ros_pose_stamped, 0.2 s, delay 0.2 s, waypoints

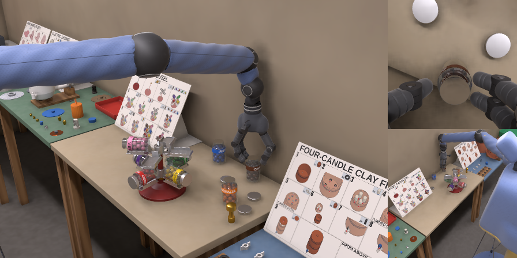R 1006 -425 90, 2 -1 -100, -39 92 -2, 52, tips 0 -38 176, 15 37 178, -15 36 178. Base. Camera -6 -1582 899, 50 76 -41, 82 -57 -5
pose: {position: {x: 1.0057, y: -0.4252, z: 0.0902}, orientation: {x: -0.199, y: 0.980, z: -0.008, w: 0.008}}
gripper: {position: 0.0518}
thumb: {thumb_x: 0.0000, thumb_y: -0.0379, thumb_z: 0.1762}
index: {index_x: 0.0152, index_y: 0.0366, index_z: 0.1777}
middle: {middle_x: -0.0152, middle_y: 0.0364, middle_z: 0.1782}
base: {forward: 0.0000, left: 0.0000, turn_left: 0.000}

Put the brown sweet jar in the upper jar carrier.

pose: {position: {x: 1.0057, y: -0.4252, z: 0.0896}, orientation: {x: -0.197, y: 0.980, z: -0.002, w: 0.013}}
gripper: {position: 0.0440}
thumb: {thumb_x: 0.0000, thumb_y: -0.0339, thumb_z: 0.1762}
index: {index_x: 0.0152, index_y: 0.0326, index_z: 0.1777}
middle: {middle_x: -0.0152, middle_y: 0.0314, middle_z: 0.1782}
